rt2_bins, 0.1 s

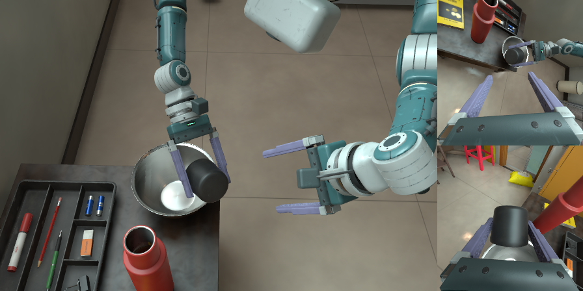R 256 -158 172, 74 33 -58, 47 -88 10, 72. L 335 -41 321, -36 -51 -78, -80 -26 54, 80. Camera 680 -139 876, -60 0 -80, -2 100 2

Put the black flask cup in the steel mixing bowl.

0 120 119 117 126 141 122 64 128 128 128 128 128 128 0
